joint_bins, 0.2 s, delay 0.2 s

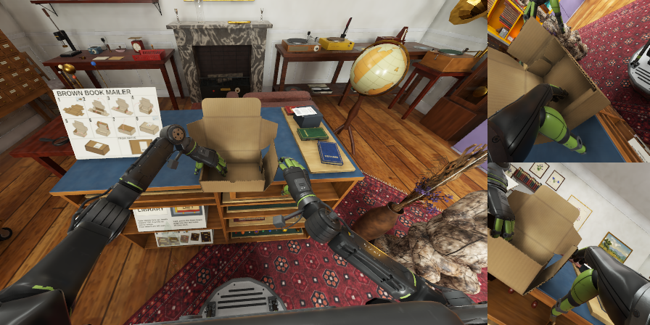R joints 0 43 -33 133 -28 -48 64, 452 -166 926, 68 11 -72, 72 8 69, 96, tips 15 -12 123, 21 106 124, 4 106 126, -13 107 121, -28 104 102. L joints 52 21 -42 70 74 -84 -66, 543 105 860, 9 5 -99, 7 100 6, 96, tips 15 12 123, 21 -106 124, 4 -106 125, -13 -107 121, -28 -104 102. Torso joints 418. Base. Head -4 47. Camera 99 -6 1392, 68 -5 -73, -7 -100 0

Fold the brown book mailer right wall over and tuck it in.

151 108 118 125 143 94 111 255 128 128 128 128 128 128 128 128 128 128 128 128 128 128 128 128 128 128 128 128 128 128 255 128 128 128 128 128 128 128 128 128 128 128 128 128 128 128 128 128 128 128 128 128
